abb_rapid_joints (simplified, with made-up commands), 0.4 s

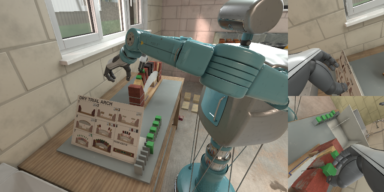R joints 103 79 -91 86 106 -75 -68, 468 -486 321, 16 -31 -94, 36 90 -23, 32, tips 15 24 125, 21 71 125, 4 71 126. L joints 120 24 -100 80 98 -53 56, 579 13 458, -7 -39 -92, -98 19 -1, 50, tips 15 -15 124, 21 -79 125, 4 -79 125. Torso joints 365. Base. Camera 500 610 709, -3 -86 -50, -100 5 -2
T_ROB_R: MoveAbsJ [103.3,79.0,-91.1,86.2,106.2,-74.7,-68.5], v10, fine, tool0;
T_ROB_R: g_MoveTo 32.3;
T_ROB_R: Set_thumb [14.6,23.8,124.6];
T_ROB_R: Set_index [20.9,71.1,125.5];
T_ROB_R: Set_middle [4.3,71.0,125.7];
T_ROB_L: MoveAbsJ [119.7,23.7,-100.4,80.4,98.0,-52.6,56.4], v10, fine, tool0;
T_ROB_L: g_MoveTo 49.6;
T_ROB_L: Set_thumb [15.3,-14.6,124.2];
T_ROB_L: Set_index [20.9,-79.0,125.5];
T_ROB_L: Set_middle [3.6,-79.4,125.3];
Set_torso [365.0];
Set_base [0.0,0.0,0.0];

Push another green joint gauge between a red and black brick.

T_ROB_R: MoveAbsJ [106.3,76.9,-88.1,88.2,105.7,-79.1,-62.6], v150, fine, tool0;
T_ROB_R: g_MoveTo 44.8;
T_ROB_R: Set_thumb [14.7,17.1,124.6];
T_ROB_R: Set_index [20.9,77.4,125.4];
T_ROB_R: Set_middle [4.3,76.9,125.3];
T_ROB_L: MoveAbsJ [119.7,23.7,-100.4,80.3,98.1,-52.6,56.4], v10, fine, tool0;
T_ROB_L: Set_thumb [15.2,-15.1,124.2];
T_ROB_L: Set_index [20.9,-79.3,125.5];
T_ROB_L: Set_middle [3.6,-78.6,125.2];
Set_base [0.0,0.1,0.0];
